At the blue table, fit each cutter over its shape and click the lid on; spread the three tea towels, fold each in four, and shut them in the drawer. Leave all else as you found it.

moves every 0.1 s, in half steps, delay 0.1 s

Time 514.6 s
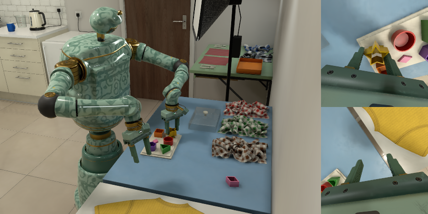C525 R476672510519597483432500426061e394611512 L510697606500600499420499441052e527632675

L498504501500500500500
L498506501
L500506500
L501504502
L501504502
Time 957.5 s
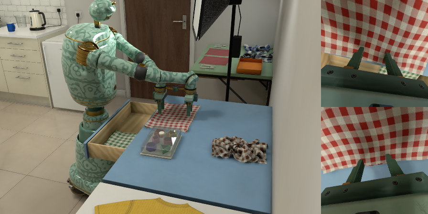C525 R539701664499600501527500596056e470628650 L497702677500600500473500404054e469638743

R500502500500500498500
R500500500
hold
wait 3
R498500500 L500500500
R498502500 L500504500
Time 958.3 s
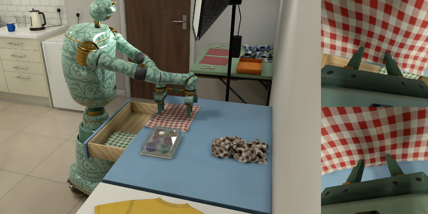C525 R539702664500600500527500596056e470629651 L497703677500600500473500404054e469639743

R500508500 L498508499
R500510500 L498512499
R498510500 L498512500
R498510499 L498510500
R498506500 L498506500
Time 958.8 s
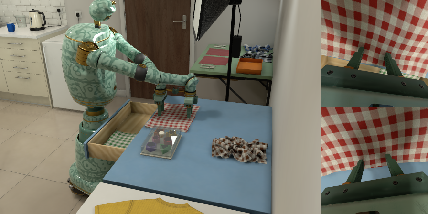C525 R539704664500600500527500596056e470630652 L497705677500600500473500404054e468640742

R500502500 L500504500
R500500500
hold
hold
hold
R500502500 L498502500
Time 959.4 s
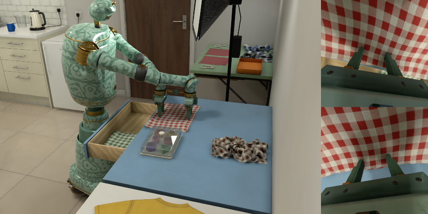C525 R539706664500600500527500596056e470631653 L497706677500600500473500404054e467640742

R500504500 L498506500
R499506502 L498506500
R499506502500500500495 L498506500500500500497
R498508500 L500506500
L500508500
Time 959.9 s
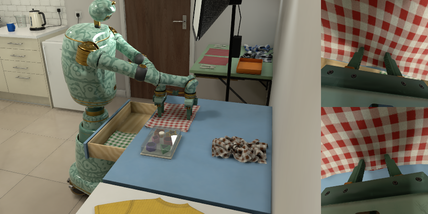C525 R539707664500600500527500596051e470631655 L497707677500600500473500404051e467640741

hold
L500506500
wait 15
L500508500
hold
hold
L500506502
hold
hold
hold
L500508500
